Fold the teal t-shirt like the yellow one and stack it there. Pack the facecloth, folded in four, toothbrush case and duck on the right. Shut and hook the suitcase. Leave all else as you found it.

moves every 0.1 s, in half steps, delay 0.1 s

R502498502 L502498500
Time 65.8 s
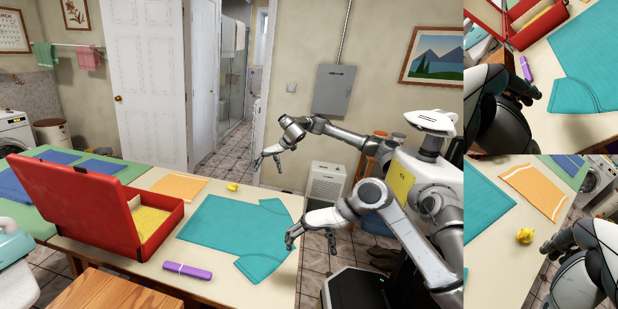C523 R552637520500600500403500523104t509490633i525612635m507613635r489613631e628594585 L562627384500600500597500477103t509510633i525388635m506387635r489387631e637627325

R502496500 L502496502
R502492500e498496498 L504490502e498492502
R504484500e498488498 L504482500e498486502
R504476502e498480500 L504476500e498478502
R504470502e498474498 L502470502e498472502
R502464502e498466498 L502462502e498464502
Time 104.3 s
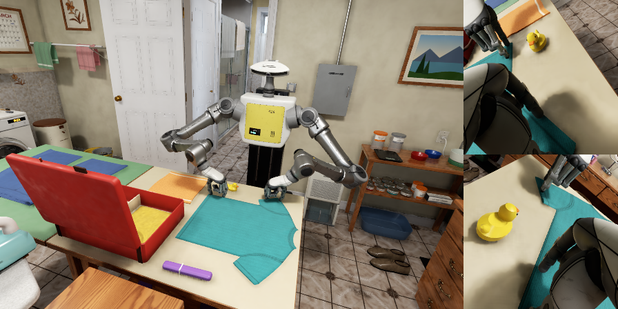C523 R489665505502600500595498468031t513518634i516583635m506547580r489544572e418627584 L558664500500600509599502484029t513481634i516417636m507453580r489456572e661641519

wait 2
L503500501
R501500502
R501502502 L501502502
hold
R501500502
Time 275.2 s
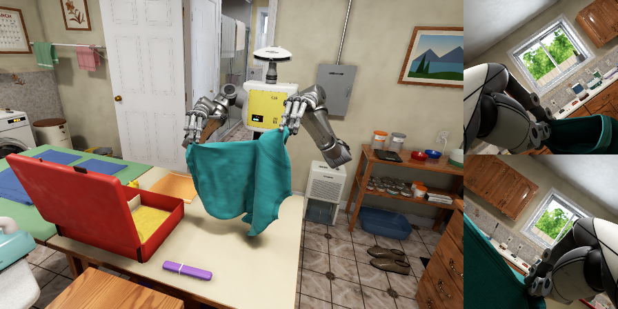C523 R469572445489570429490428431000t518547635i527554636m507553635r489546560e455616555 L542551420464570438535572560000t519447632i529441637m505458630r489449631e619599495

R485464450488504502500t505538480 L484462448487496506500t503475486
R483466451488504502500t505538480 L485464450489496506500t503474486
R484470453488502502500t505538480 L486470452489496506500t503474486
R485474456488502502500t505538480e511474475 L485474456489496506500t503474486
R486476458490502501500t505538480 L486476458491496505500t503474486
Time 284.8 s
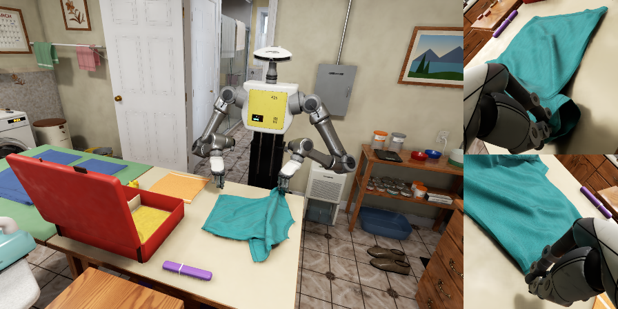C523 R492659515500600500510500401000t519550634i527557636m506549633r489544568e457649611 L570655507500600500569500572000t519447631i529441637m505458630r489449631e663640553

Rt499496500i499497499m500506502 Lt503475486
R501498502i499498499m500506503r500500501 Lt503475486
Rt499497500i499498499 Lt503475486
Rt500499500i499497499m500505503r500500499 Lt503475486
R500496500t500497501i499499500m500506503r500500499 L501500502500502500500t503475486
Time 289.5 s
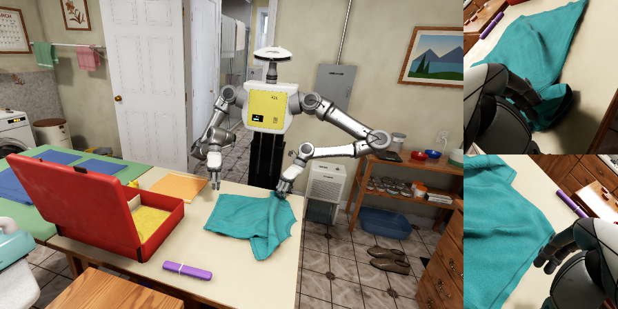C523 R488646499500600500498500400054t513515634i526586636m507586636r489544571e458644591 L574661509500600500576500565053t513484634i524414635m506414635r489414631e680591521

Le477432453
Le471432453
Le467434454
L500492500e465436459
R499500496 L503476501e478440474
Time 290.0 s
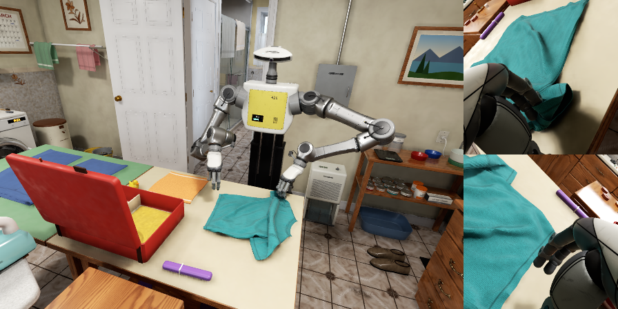C523 R488646499500600500498500400054t513515634i526586636m507586636r489544571e458644591 L574660509500600500576500565053t513484634i524414635m506414635r489414631e673575510

R498500488500502500500 L504460501e492446488
R499500484 L503452501e496448493
R499500484499502498500e502498489 L503452501e476418481
R498500482499504498500e503496484 L502458499e458396470
R497502480 L503464497499502498500e455396473
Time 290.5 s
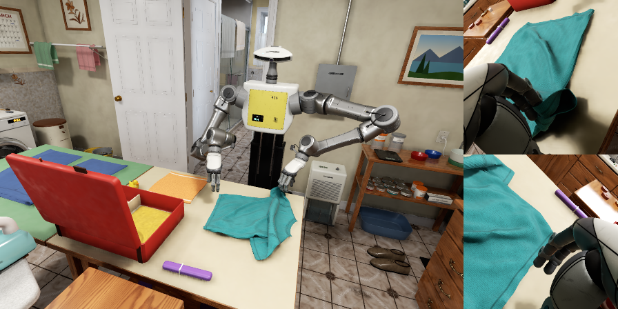C523 R488646495500600500496500400054t513515634i526586636m507586636r489544571e459643588 L575650509500600500576500565053t513484634i524414635m506414635r489414631e669557506

R498502475498504501500 L501470491499506498500e473428490
R500502475498504501500 L498474482497508499500e489454499
R499502473500504500500 L495478466497510497500
R498500471500504500500 L489480449497512497500
R496504470498504501500 L481482432497512497500
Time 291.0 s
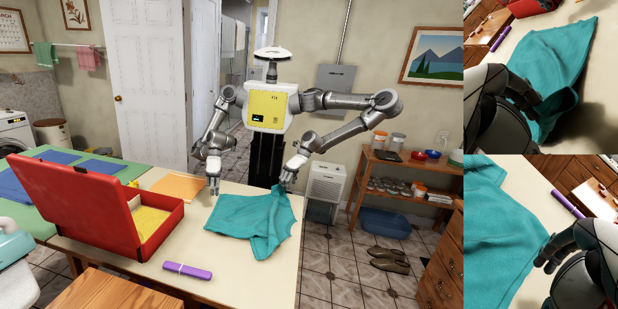C523 R488647487500600501493501400054t513515634i526586636m507586636r489544571e461641582 L575645502501600498580500560053t513484634i524414635m506414635r489414631e665543505

R497504467498504501500 L475482422497512497500e471458489
R497502467498506501500 L472482412497512497500e456458483
R497502467500506500500 L469482405496512499500e449464481
R497502467500506500500 L468486399496512499500e449474480
R497504465 L467490397495512498500
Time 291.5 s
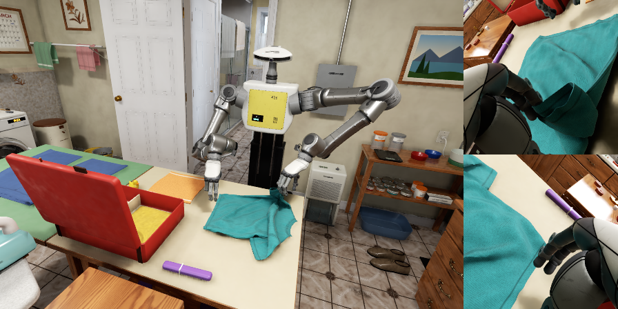C523 R487649478500600501488501401054t513516634i526586636m507586636r489544571e463639576 L568641478503600495586500550053t513484634i524414635m506414635r489414631e655534501

R498502465498504501500 L466492402495512498500
R498502465498506501500 L467492410495512498500
R499502466498506501500 L470494417493512498500
R497502467498506501500 L471496421491512499500
R497502467 L470500426489512498500
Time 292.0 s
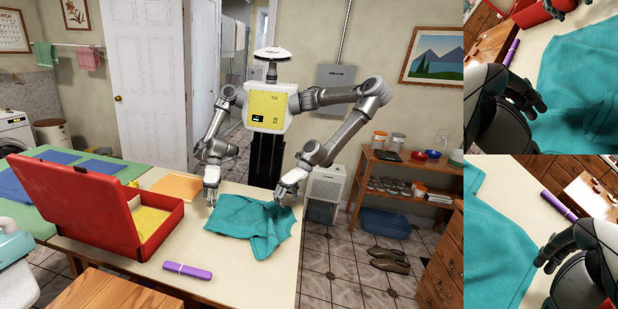C523 R487650469500600500483500401054t513516634i526586636m507586636r489544571e466636570 L560640454504599491591500540053t513484634i524414635m506414635r489414631e642533496

R497502467498504501500 L472502429489512498500
R498502469499504498500 L474504431490512497500
R498502469499506498500 L475504433491512499500
R498502471 L476504436491512499500
R499502473498504501500 L477506440491510499500
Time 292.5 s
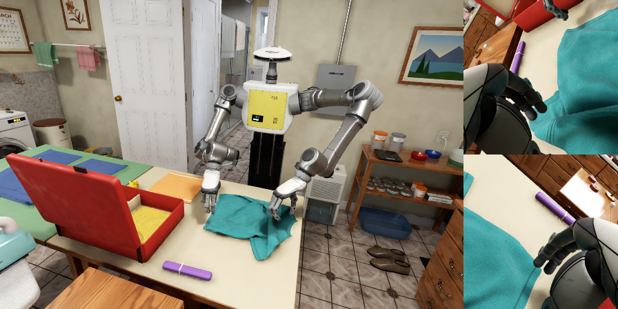C523 R486651460501600501480501402054t513516634i526586636m507586636r489544571e469633564 L553641435505598483595500530053t513484634i524414635m506414635r489414631e631538491

R498500475498504501500 L479506444491510499500
R497502478498504501500 L479508446493510498500
R497500480498504501500 L481506450493508498500
R499500479 L483508455493508498500
R499500484500502500500 L484506461493506498500
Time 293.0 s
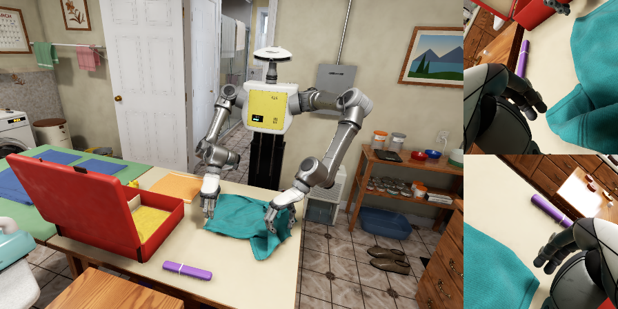C523 R486652453500600500477500403054t513516634i526586636m507586636r489544571e471630559 L548644421505597477598500522053t513484634i524414635m506414635r489414631e621545488

R499500485500502500500 L486506467494506500500
R499498492 L491504480496504499500
R499498498 L496500493
hold
hold
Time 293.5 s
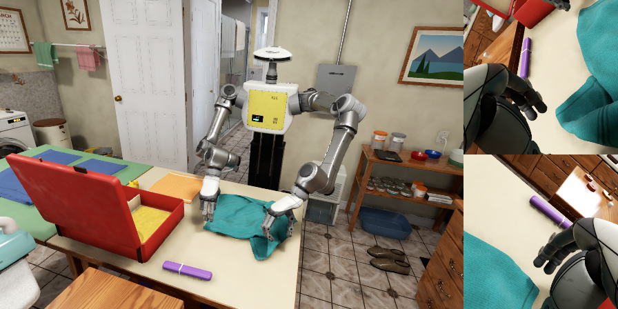C523 R486652451500600500476500403054t513516634i526586636m507586636r489544571e472629557 L546645416505597475598500519053t513484634i524414635m506414635r489414631e617549487

R499498503
L501498502
R506496506500498500500 Lt500499500r500501500
R524490519500492500500 L501500504500502500500t500494499i500502500m500501500
R541484534500484500500 Lt500499500i500500501
R557478542500478500500 L502500506502504499500i501501501
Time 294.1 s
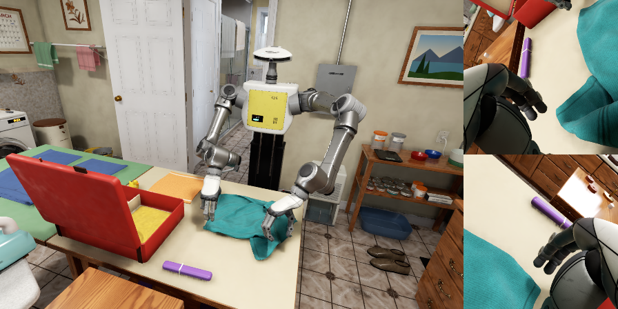C523 R489651453500600500479500402054t513516634i526586636m507586636r489544571e472630559 L547645416505597475598500518050t513481634i524415635m506415635r489414631e618550487

R566478545500474500500 L500502506502506499500
R576480548500472500500e501510510 L500504506502506499500t500501500i500501500
R582482548500470500500e496502506 L500504506501506502500
R588482548502466499500e487492500 L502502506501506502500
R595486548502464499500e492490494 L503502508502506499500
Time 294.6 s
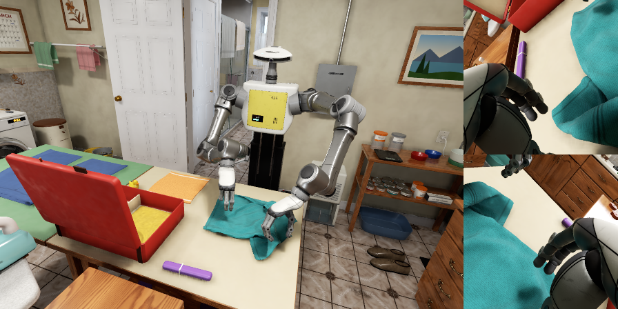C523 R510646465499600499506499400054t513516634i526586636m507586636r489544571e471632562 L547647417503597476599500513051t513483634i525415636m506415635r489414631e618551487

R600490544502464499500 L501502508502508499500
R604494538501464497500e512494485 L501504508502508499500
R607498533501468497500e507482477 L503504508502508499500
R608502531501472497500e507476470 L502504506502506499500
R606506527502474499500e509470465 L502504506503506501500
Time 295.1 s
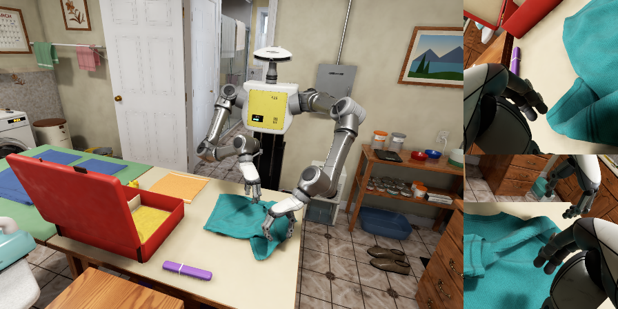C523 R533645474499600499532500405054t513516634i526586636m507586636r489544571e473630558 L547648418502597477600500507051t513483634i525415636m506415635r489414631e617553487

R605510521501476497500e508462457 L503506508501506502500
R599514517501478497500e519466462 L503504508500508500500
R593518512499478498500e536482471 L500502506502506499500
R585516509499480498500e547492477 L499500504502506499500
R578518505499484498500 L500502506
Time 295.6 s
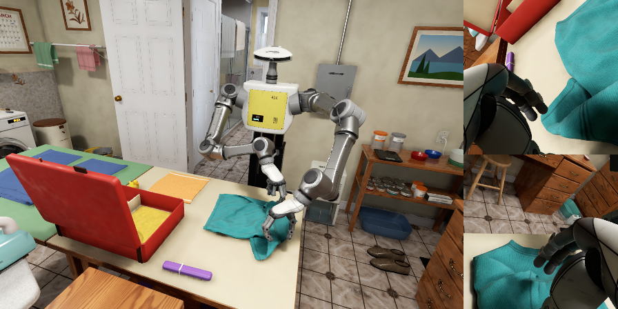C523 R559649478499600500551500414054t513516634i526586636m507586636r489544571e479624550 L548649419500598479600500501051t513483634i525415636m506415635r489414631e617555487

R568516502499486498500 L500500506500504500500
R552512503499488498500 L500500506
R527506504 L499498504500502500500
hold
hold
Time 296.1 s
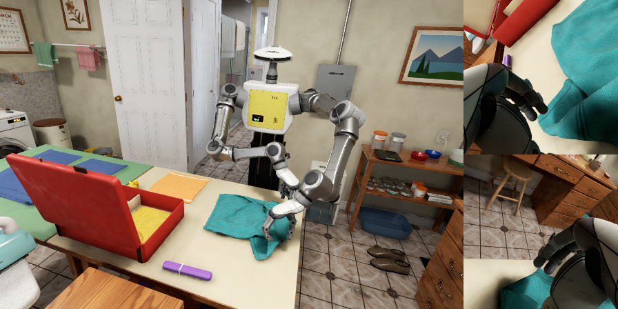C523 R572652479500600500559500419054t513516634i526586636m507586636r489544571e487624548 L548650419500598479600500498051t513483634i525415636m506415635r489414631e617556487

R499498503500500500500
hold
Ri500499500m500499500 Lt500499500i500502500m500501500r500501500
R499498504500504500500 L503502509501500502500t501495500i500505500m500504500r500504500
R500500506500506500500t500506500i500497500m500497499 L506504519501500504500i500505500m500505500r500505500
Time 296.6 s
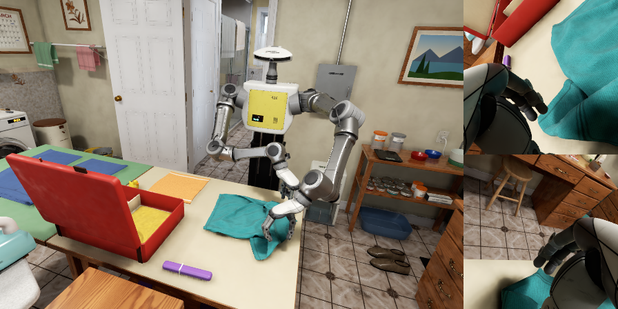C523 R572652479500600500558500419054t513516634i526585636m507586636r489544571e487624548 L548650419499598479600500498050t513483634i525416636m506416635r489415631e618556487

R501504510497510499500t500500501i500499500m500499500 L511510526502502506500t500498500i500502500m501500500r500505500
R502506512497512499500t500503501i500498500m500498500 L512512528503502508500t501491499i500505499m500502500
R502512512497514499500t500508499i500495499m500496499r500500499 L512518528504502507500t500500499i500501500m501500500r500501500
R503516509500514500500t500501500i500499500m500499500r500499500 L510522524504502507500t500494499i500504500m500503500
R503520509500516500500t500499500 L508526516503502508500t499503500i500499500
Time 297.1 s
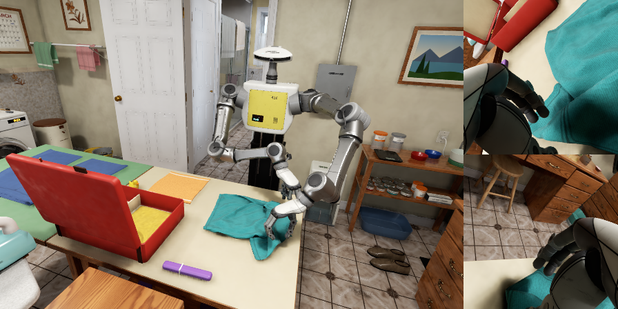C523 R572655480501600499550499413043t514522634i525581635m507582635r489544571e489628551 L550654425494598482600506497038t514475634i525422635m507419635r489420631e625559488

R503522508498516501500 L504528511i500499500
R500526506498510501500t500499500 L501528508501500502500
R499528504 L498528505
R499528504 L499526504
R499526503 L499524504
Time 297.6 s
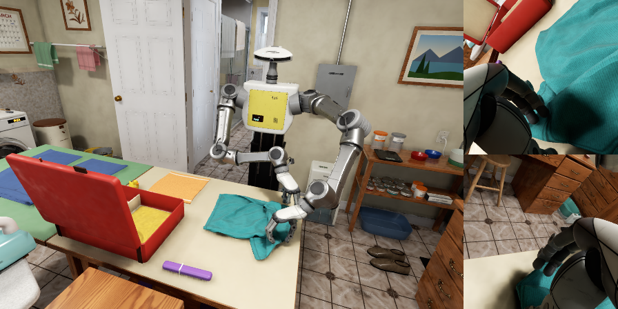C523 R573661481500600499542499409047t513519634i526583636m507583635r489543571e491631555 L551662427491598483600509497040t514477634i525421636m507421635r489420631e626566488

R499516503 L501512502
L499504504
hold
R499498503
hold
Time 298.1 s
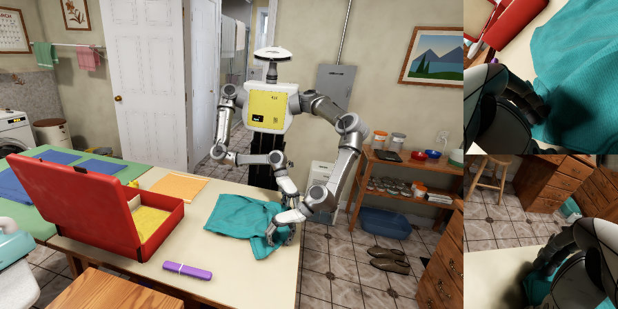C523 R573664481500600498543498409047t513519634i526582636m507583635r489543571e491632556 L551664427491598483600509497039t514477634i525421635m507421635r489420631e626568488

Rt500502500i500498500m500498500 Lt500499500i501502500m500502500r500501500
Rt501505500i500494500m500495500 Lt501496500i500505500m500505500r500505500
Li500505500
Rt501505500i500494500m500495500 Lt501496500i500505500m500505500r500505500
Rt501504500i500494500m500495500 Lt500497500i500506500m500505500r500505500
Rt501504500i500494500m500495500 Lt500497501i500506500m500505500
Rt501504500i500494500m500495500 Lt500497501i500506500m500505500r500505500
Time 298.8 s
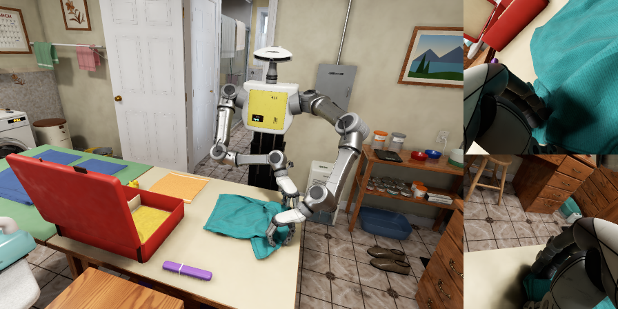C523 R573664481500600498542498409032t514526634i526573636m507575635r489543571e491632556 L551664427491598483600509497028t515472634i525427636m507429635r489428631e626568488

Rt501504500i500494500m500495500 Lt501496500i500507499m500505500r500505500
Rt501504500i500494500m500495500 Lt501494500i500507500m500505500
Rt501504500i500494500m500495500 Lt501494500i500506500m500505500r500505500
Rt501504500i500494500m500495500 L499498503t501495500i500505500m500505500r500505500
Rt501504500i500494500m500495500 Lt501495500i500507500m500505500
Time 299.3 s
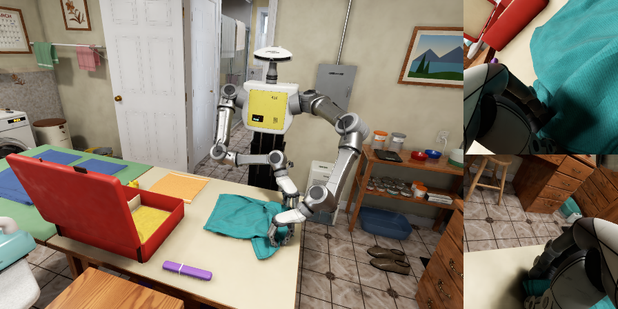C523 R573664481500600498543498409017t516532634i526563636m507567635r489543571e491632556 L551664427491598483600509497011t516465635i525437636m507437635r489436631e626568488

Rt501504500i500494500m500495500 Lt501495500i500506500m500505500r500505500
Rt501505500i500493500m500495500 Lt501495500i500507500m500505500r500505500
Rt501505500i500493499m500495500 Lt501494500i500507499m500505500r500505500
Rt501505500i500493498m500495500 Lt501494500i500507498m500506500r500505500
Rt501505500m500495500 Lt501493499m500506499r500505500
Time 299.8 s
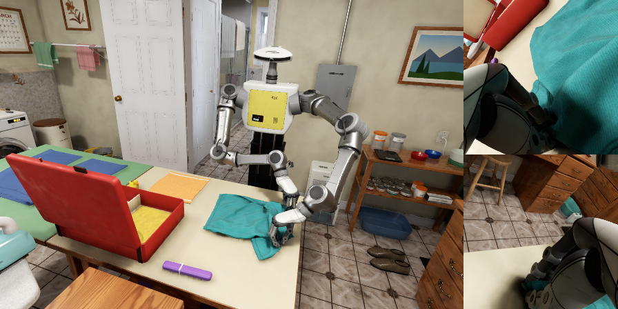C523 R573664481500600498543498409003t516538634i526554636m507560636r489543571e491632556 L551664427491598483600509497001t516461635i526444636m507443636r489442631e626568488

Rt501505500m500494500 Lt501492498i498506498m500503498r500506500
Rt501506500m500494500 Lt502486496i497509497m499505497
Rt501507499m500494499 Lt502481493i496512495m499506496
Rt501508499 Lt502480493i497513495
Rt501509497i498497499m499495497 Lt502480493
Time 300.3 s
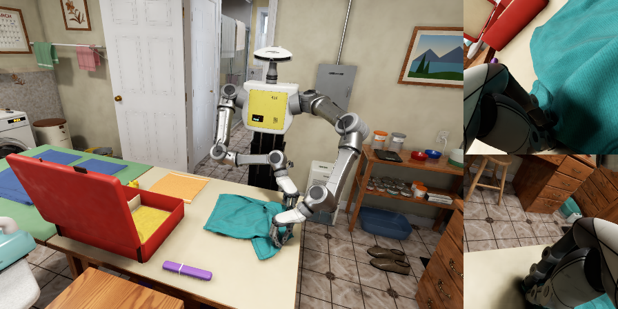C523 R573664481500600498543498409000t517541636i526554636m507554637r489543571e491632556 L551664427491598483600509497000t517461635i527445636m506444636r489449631e626568488

Rt502515495i497494498m499492496r500501498 Lt502480493m500506497
Rt502519493i497492497m499490495r500500497 Lt502480493
Rt502519493r500500497 Lt502480493
Rt502519493r500500497 Lt502480493
Rt502519493i497492497r500500497 Lt502480493
Rt502519493r500500497 Lt502480493
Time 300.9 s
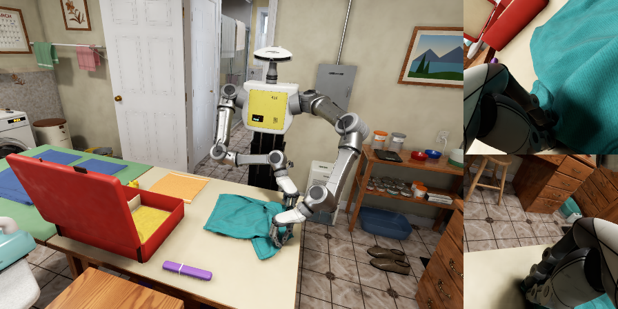C523 R573664481500600498543498409000t517541635i526554636m508554636r489543566e491632556 L551664427491598483600509497000t517461635i527445636m507444636r489449631e626568488

R500498500t502519493r500501497 Lt502480493
Rt502519493r500501497 Lt502480493
Rt502519493r500501497 Lt502480493
Rt502519493r500501497 Lt502480493
Rt502520493 Lt502480493
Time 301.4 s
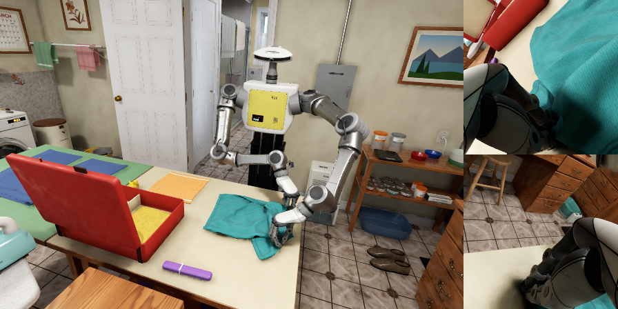C523 R573664481500600498543498410000t517540635i526553635m508553636r489545561e492632555 L551664427491598483600509497000t517461635i527445636m507444636r489449631e626568488

Rt502520494r500501499 Lt502480493
R498498501t502520494r500502499 Lt502480493
Rt502520493 Lt502480493
Rt502519493 Lt502480493
Rt502519493 Lt502480493
R500498500t502519493 Lt502480493
Rt502520493 Lt502480493
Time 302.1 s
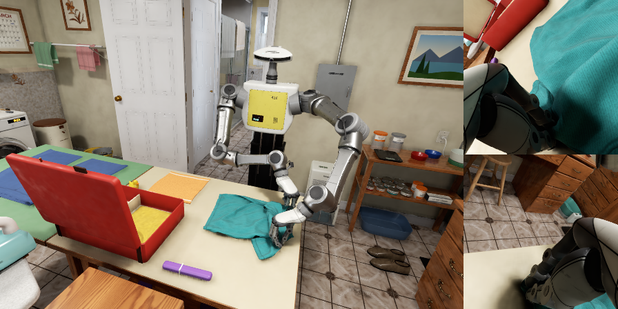C523 R573664481500600498543498409000t517541635i526554636m508554637r489547560e492632555 L551664427491598483600509497000t517461635i527445636m507444636r489449631e626568488

Rt502520493 Lt502480493
Rt502520494 Lt502480493
Rt502520494 Lt502480493
Rt502520493 Lt502480493
Rt502520493i497491497m498490495 Lt502480493
Rt502520493 Lt502480493
Rt502520493 Lt502480493
Rt502520493 Lt502480493
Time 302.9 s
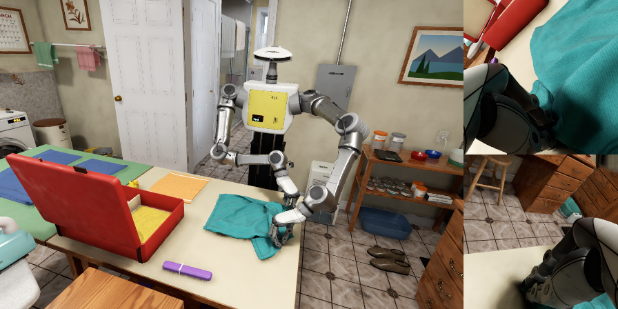C523 R573664481500600498543498410000t517541636i525553635m508553637r489547560e492632555 L551664427491598483600509497000t517461635i527445636m507444636r489449631e626568488

Rt502520493 Lt502480493
Rt502520493 Lt502480493
R499490503t502520493 L499490503t502480493
R497480503t502520493 L497480503t502480493
R498472505t502520493 L494472502t502480493
R496468508t502520493 L494470502t502480493
R494466508t502520493 L492466503t502480493
R492464507t502520493 L492464503t502480493
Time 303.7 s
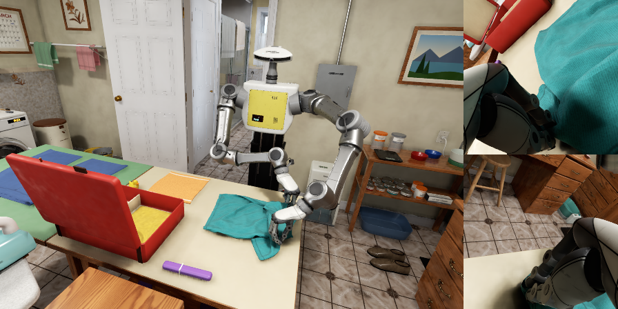C523 R573658481501600498542498409000t517541636i525553635m508553637r489547560e491630554 L550658427491598483600509497000t517461635i527445636m507444636r489449631e626563488

R490464508498496501500t502520493e485484486 L488462502498500501500t502480493
R489462510498492501500t502520493 L486460503496500499500t502480493
R485462512496488501500t502520493 L482462504496500499500t502480493
R483462512496488501500t502520493 L480462503494500500500t502480493
R479464513496488501500t502520493 L478466503t502480493
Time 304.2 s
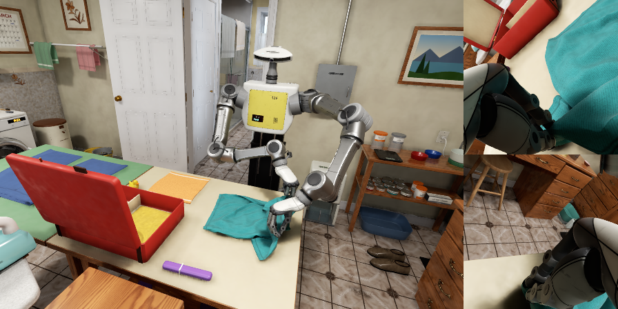C523 R570649483500600496549496413000t517541636i525553635m508553637r489547560e486627552 L546649427491597480600508496000t517461635i527445636m507444636r489449631e626556488

R479468513497488503500t502520493 L477466501494500500500t502480493
R479472513499488503500t502520493 L477470501t502480493
R479474512498488501500t502520493 L477472501494500500500t502480493
R480476511498490501500t502520493 L480478503t502480493
R482482510498492501500t502520493 L482482504496500501500t502480493
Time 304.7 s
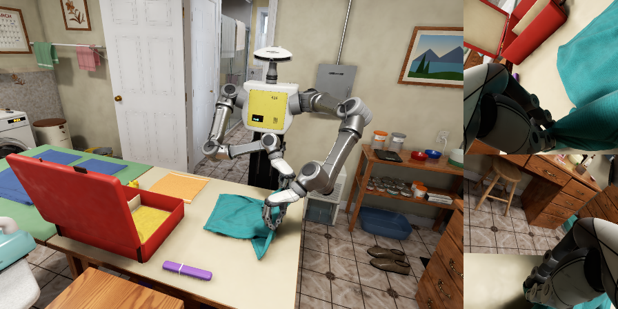C523 R565643485499600493557495418000t517541636i525553635m508553637r489547560e479625551 L542643426491597475600508496000t517461635i527445636m507444636r489449631e624552488

R492490507t502520493 Lt502480493
Rt502520493 L496494501t502480493
R499498503t502520493 Lt502480493
Rt502520493 L499498503t502480493
Rt502520493 Lt502480493
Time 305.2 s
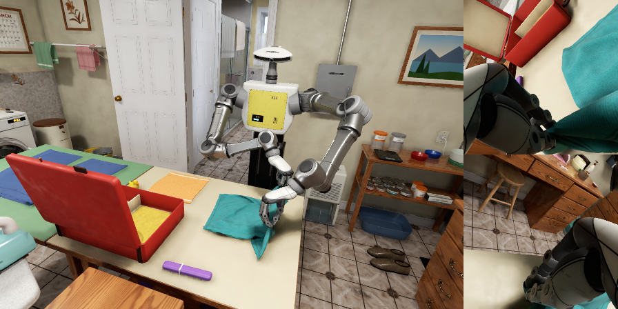C523 R563641486499600493559495419000t517541636i525553635m508553637r489547560e477624551 L540641426490596475600509496000t517461635i527445636m507444636r489449631e624551488

Rt502520493 Lt502480493
Rt502520493 Lt502480493
Rt502520493 L498496505t502480493
R499498504t502520493 Lt502480493
Rt502520493 Lt502480493
